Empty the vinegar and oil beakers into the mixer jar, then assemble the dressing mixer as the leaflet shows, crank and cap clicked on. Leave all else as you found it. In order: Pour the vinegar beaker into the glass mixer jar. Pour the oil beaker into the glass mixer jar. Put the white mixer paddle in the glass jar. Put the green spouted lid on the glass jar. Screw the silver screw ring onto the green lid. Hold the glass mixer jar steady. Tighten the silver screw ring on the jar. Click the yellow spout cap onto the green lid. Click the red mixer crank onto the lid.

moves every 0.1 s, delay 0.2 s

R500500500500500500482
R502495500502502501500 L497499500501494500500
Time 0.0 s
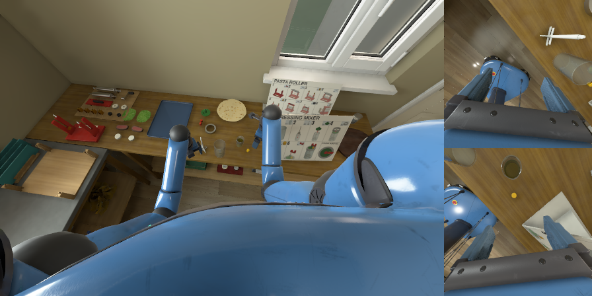C562 R549683359499600504557497582094e548650281 L458683335501600505587497549094e445650257

R504486499506505502500 L493497501503484500500
R507476498510508503500 L487494502506472499500
R510468498514511504500 L482491503509461498500
R514464499516513505500 L479490503510455496500
R517464500516514506500 L478490503510453494500
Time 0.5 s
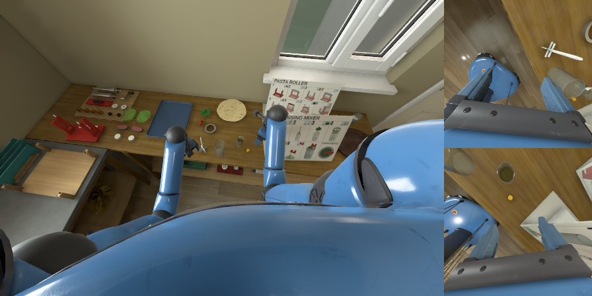C562 R552674359496598519566489574076e549651276 L452681336499599513560490579094e444651253

R523467502515513506500 L478490504510453492500
R530471505514513506500 L478491504511454491500
R536476507513513507500 L479491504511455489500
R540481507511512507500 L479491504511455487500
R542485508509511506500 L479490504511455486500
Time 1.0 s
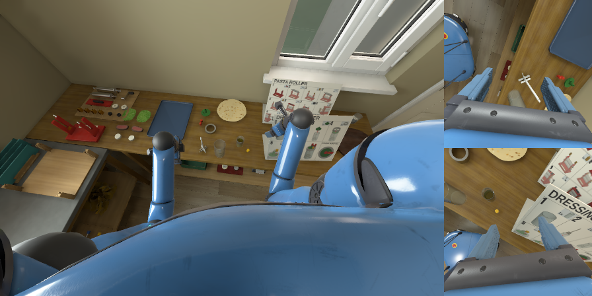C562 R566656361493588547584480550076e551651271 L440676338496595531475469592094e442652246

R543488509509510506500 L479490503511456484500
R544490509508510506500 L479490503511456482500
R544491508507510505500 L478490503511457481500
R544491508507510505500 L477490503511458480500
R544493507507510505500 L477489503511458479500
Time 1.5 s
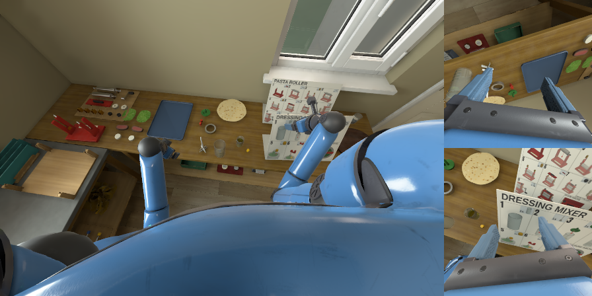C562 R590650365494579561594485529076e558650275 L428670339493589545408476532094e442652241

R544494507506510504500 L478489503510458478500
R545495507505511504500 L478490503510459477500
R545496506504511504500 L477490503510460476500
R545497505503510503500 L477490502510460474500
R546498505503511503500 L477489502509461473500
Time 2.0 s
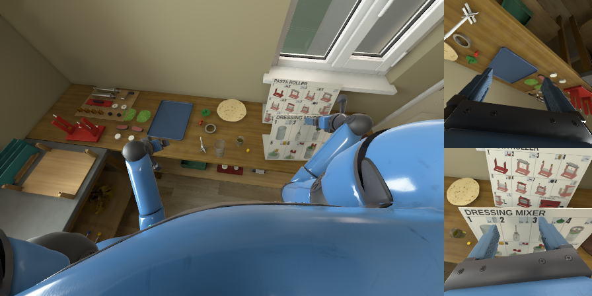C562 R615647369499571570599492509076e568648280 L416665341490582556413519455094e441652240

R546499505503511503500 L477489502509461473500
R545499505503511503500 L478490502508462472500
R545499505502511503500 L479491502508462471500
R540499504502509502500 L479491502507462470500
R530499503502507501500 L480490502507463470500
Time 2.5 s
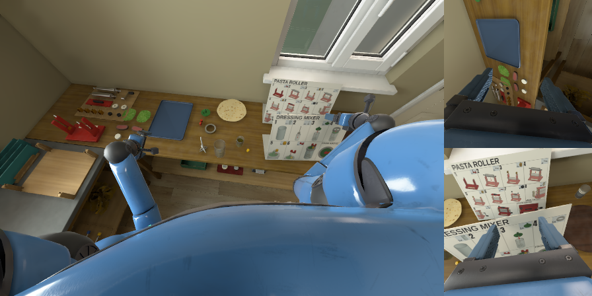C562 R640646372509568573599498489076e579643285 L403659342489579561485559421094e439652243

R517500501501505501500 L479490502506463470500
R506499500 L479491501505463469500
L479491502505464469500
L478491502505464469500
L478491501505464469500
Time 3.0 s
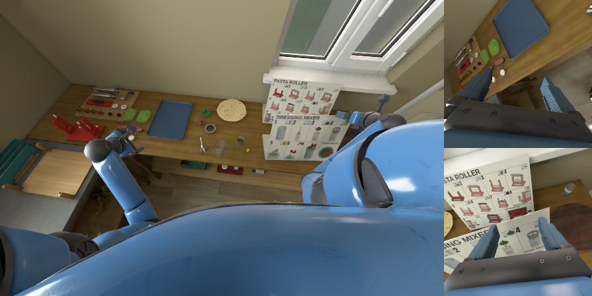C562 R649646373513567573598500482076e583641286 L392654343491577563569550448094e434651249

L479491501504464468500
L482492501503468472500
L487494501502476480500
L493496501502486488500
R500500500 L497498500501494495500
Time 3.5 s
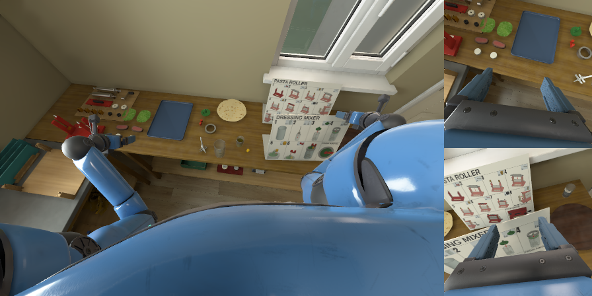C562 R649646373514567573598500482076e583641286 L382650344494577564600504505094e427649255

hold
hold
hold
B500499500
B499495501
B498489503
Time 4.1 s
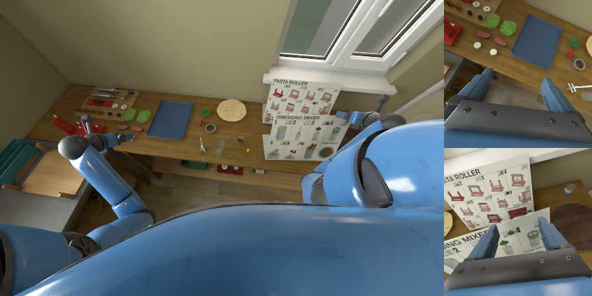C562 R649646373514567573598500482076e583641286 L381650344494577564600500510094e427649255

B497483504
R503502500500500500500 B496478505
B495474506
B494469507
B494465508
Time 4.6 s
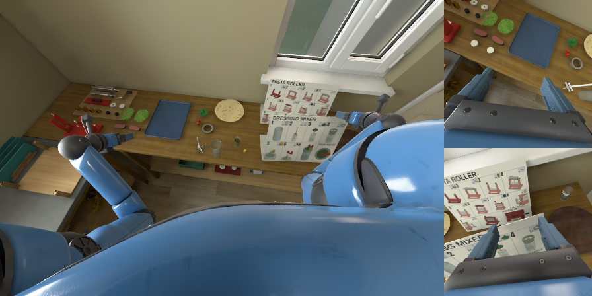C562 R649646373514567573598500482076e583641286 L381650344494577564600500510094e427649255

B493461509
B493458510
L501499500 B492455511
B491452511
B491450512
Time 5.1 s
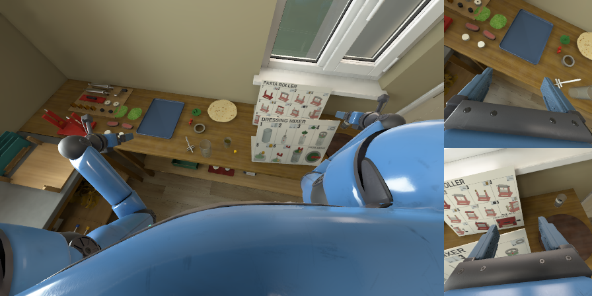C562 R649646373514567573598500482076e583641286 L381650344494577564600500510094e427649255

B491449512
B491448512
B491447512
B491448512
B491450512
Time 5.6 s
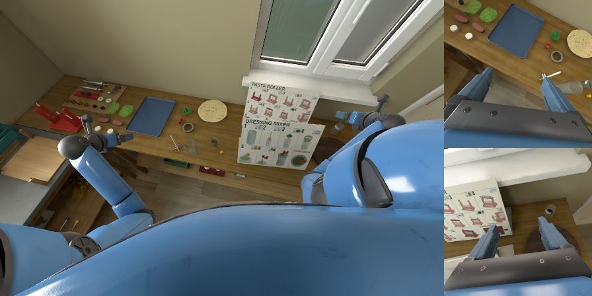C562 R649646373514567573598500482076e583641286 L381649344494577564600500510094e427649255

B492451512
B492452511
B492455510
B492459510
B493462509
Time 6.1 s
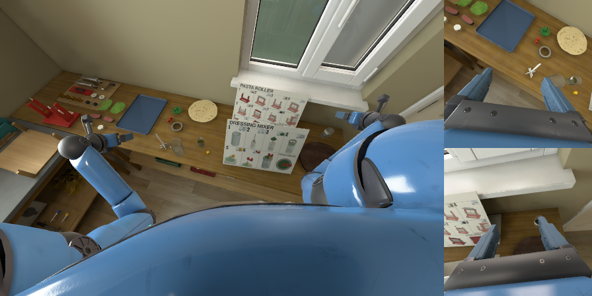C562 R649646373514567573598500482076e583641286 L381649344494577564600500510094e426649255

B494466508
B495470507
B495475506
B496480505
B497485504
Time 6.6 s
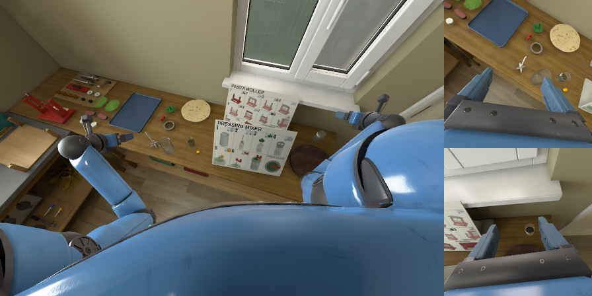C562 R649647373514567573598500482076e583641286 L381649344494577564600500510094e426649255

B498490502
hold
hold
hold
hold
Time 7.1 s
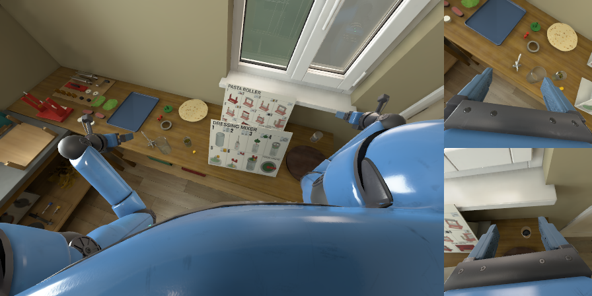C562 R649646373514567573598500482076e583641286 L381649344494577564600500510094e426649255

hold
hold
hold
R500503500 L500503500
R499508500e500509500 L499509500e500509500
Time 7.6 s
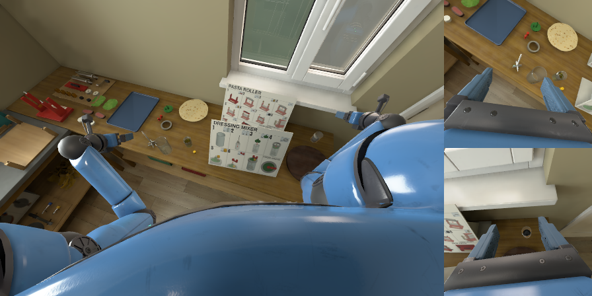C562 R649646373514567573598500482076e583641286 L381649344494577564600500510094e426649255

R499515500e501518500 L499516500e499518501
R500521500e500522500 L500522500e500522500
R501526500e499522499 L501526500e502521497
R500525500e499521499 L501524500e502521498
R500522500e499521500 L500521499e500521499
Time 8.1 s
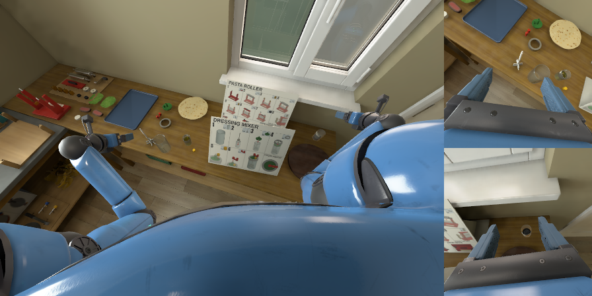C562 R649648373514567573598500482076e583641286 L381651344494577564600500510094e427649254

R500519500e500520500 L499519499e500520500
R500518499e500520500 L500519500e500520500
R500519499e500520500 L500520500e500520500
R500520500e500520500 L500520500e500520500
R500519500e500520500 L500519500e500520500
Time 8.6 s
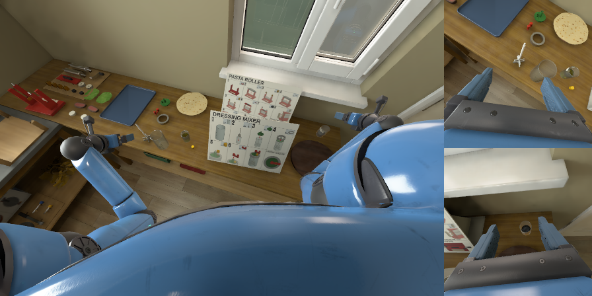C562 R649648373514567573598500482076e583641286 L381651344494577564600500510094e427649254

R500518500e500520500 L500518500e499520501
R500515500e502519501 L500515500e498520502
R500508500e502513501 L500508500e498514503
hold
hold
